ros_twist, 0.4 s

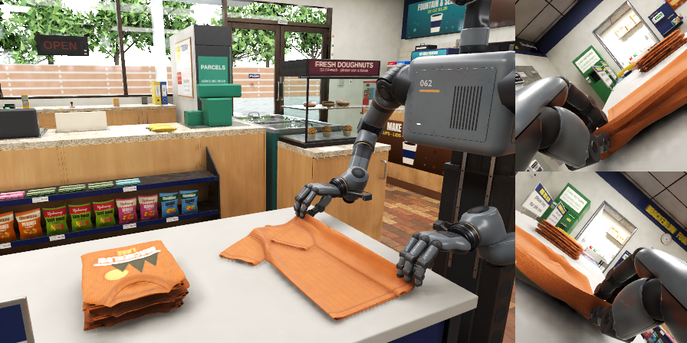R 393 -241 828, 64 -4 -77, 76 -6 64, 0, tips 18 44 121, 25 60 125, 6 60 125, -13 53 121. L 417 142 825, 64 -4 -77, -77 5 -64, 0, tips 17 -46 120, 25 -61 125, 6 -59 125, -13 -54 121. Base. Camera 1032 564 1221, -49 -84 -24, -86 51 0

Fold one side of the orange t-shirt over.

right_twist: {linear: {x: -0.003, y: -0.001, z: 0.001}, angular: {x: 0.00, y: 0.00, z: 0.00}}
right_gripper: {position: 0.000}
right_thumb: {thumb_x: -0.002, thumb_y: -0.018, thumb_z: 0.014}
right_index: {index_x: 0.003, index_y: 0.011, index_z: 0.008}
right_middle: {middle_x: 0.000, middle_y: 0.008, middle_z: 0.003}
right_ring: {ring_x: 0.000, ring_y: 0.006, ring_z: 0.000}
left_twist: {linear: {x: 0.000, y: 0.000, z: 0.004}, angular: {x: 0.00, y: 0.00, z: 0.00}}
left_gripper: {position: 0.000}
left_thumb: {thumb_x: -0.005, thumb_y: 0.021, thumb_z: 0.015}
left_index: {index_x: 0.003, index_y: -0.010, index_z: 0.006}
left_middle: {middle_x: 0.000, middle_y: -0.005, middle_z: 0.004}
left_ring: {ring_x: 0.000, ring_y: 0.000, ring_z: 0.000}
cmd_vel: {linear: {x: 0.000, y: 0.000}, angular: {z: 0.000}}
